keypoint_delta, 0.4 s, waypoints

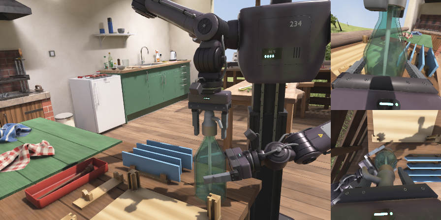R 114 247 621, 0 100 0, -88 0 47, 69. L 100 365 623, -98 17 6, 6 0 100, 110. Base. Camera 1239, -2 27 96, 100 6 0

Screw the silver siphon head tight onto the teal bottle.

R499489500504500499496500503 L508497499501500501501500501 B500500500
